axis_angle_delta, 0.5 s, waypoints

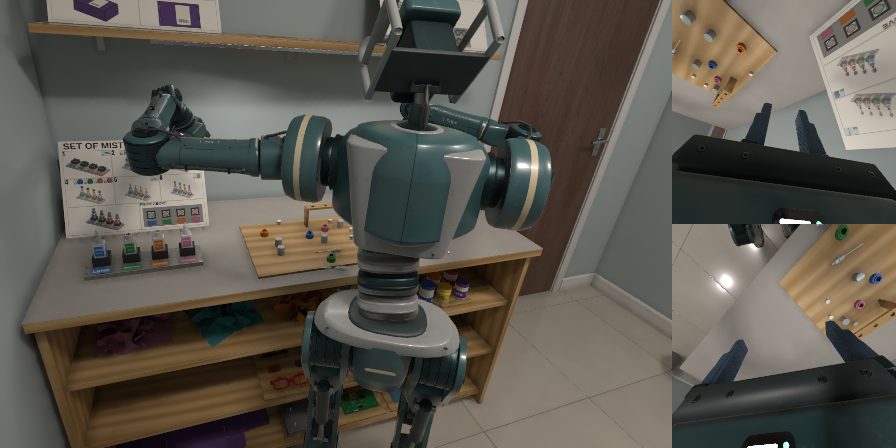R 417 3 256, 0 0 -100, 0 100 0, 110. L 355 594 270, 48 -24 -85, 45 89 0, 35. Base. Camera -767 36 663, 89 11 -44, 17 -98 8

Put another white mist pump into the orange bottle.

right position: 0.0 0.0 0.0
left position: 5.0 -17.2 -9.5; rotation: 0.42 0.68 -0.60 33.5
base: 0.0 0.0 0.0
